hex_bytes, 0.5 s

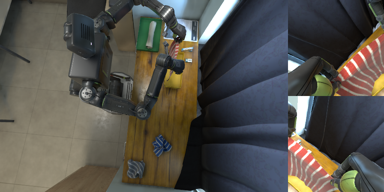R 203 887 372, -1 99 14, 100 1 4, 0, tips 14 42 125, 19 52 126, 3 49 125, -13 47 122, -28 49 109. L 224 893 565, 1 100 3, -96 0 28, 0, tips 16 -46 122, 22 -56 126, 4 -53 124, -13 -49 122, -27 -51 110. Base. Camera 1922, 0 98 20, 100 0 0

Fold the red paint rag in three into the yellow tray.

7DF80F8C5800800800FFF8008008008008008008008008008008008008008008008057E48CA800800800FFF800800800800800800800800800800800800800800800800800800
